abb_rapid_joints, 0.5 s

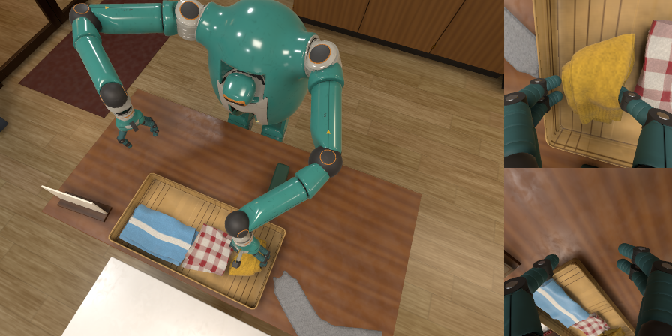R joints 87 79 -76 115 97 -82 -95, 411 -271 964, -1 0 -100, -87 49 1, 79, tips 0 -49 146, 12 48 147, -12 48 146. L joints 80 42 -70 63 -111 85 -50, 607 252 860, 11 22 -97, 3 -98 -22, 70, tips 0 44 145, 12 -43 147, -12 -43 146. Torso joints 479. Base. Camera 766 326 1878, -40 -18 -90, -41 91 0
T_ROB_R: MoveAbsJ [87.1,79.1,-75.9,115.5,96.7,-82.0,-95.2], vmax, fine, tool0;
T_ROB_R: g_MoveTo 79.2;
T_ROB_R: Set_thumb [0.0,-48.7,145.5];
T_ROB_R: Set_index [11.5,47.8,146.6];
T_ROB_R: Set_middle [-11.5,47.5,146.4];
T_ROB_L: MoveAbsJ [80.2,42.0,-70.0,63.2,-110.9,85.0,-50.2], vmax, fine, tool0;
T_ROB_L: g_MoveTo 70.0;
T_ROB_L: Set_thumb [0.0,44.1,145.3];
T_ROB_L: Set_index [11.5,-43.1,146.7];
T_ROB_L: Set_middle [-11.5,-42.8,146.5];
Set_torso [478.6];
Set_base [0.0,0.0,0.0];

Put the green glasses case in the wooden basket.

T_ROB_R: MoveAbsJ [87.2,79.1,-75.9,115.5,96.6,-82.0,-95.1], vmax, fine, tool0;
T_ROB_R: g_MoveTo 79.8;
T_ROB_R: Set_thumb [0.0,-49.0,145.5];
T_ROB_R: Set_index [11.5,48.1,146.6];
T_ROB_R: Set_middle [-11.5,47.9,146.4];
T_ROB_L: MoveAbsJ [81.6,50.4,-66.7,79.2,-105.8,93.2,-39.6], vmax, fine, tool0;
T_ROB_L: g_MoveTo 79.2;
T_ROB_L: Set_thumb [0.0,48.7,145.3];
T_ROB_L: Set_index [11.5,-47.2,146.7];
T_ROB_L: Set_middle [-11.5,-47.2,146.5];
